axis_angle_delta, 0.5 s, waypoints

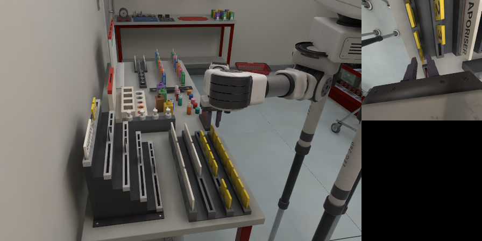R 512 -130 72, 1 -1 -100, 98 22 0, 24. Base. Camera 610 822 656, 3 -86 -52, -100 -5 3

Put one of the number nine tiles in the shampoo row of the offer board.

position: 0.1 0.0 -2.8; rotation: 0.93 0.37 -0.01 0.5
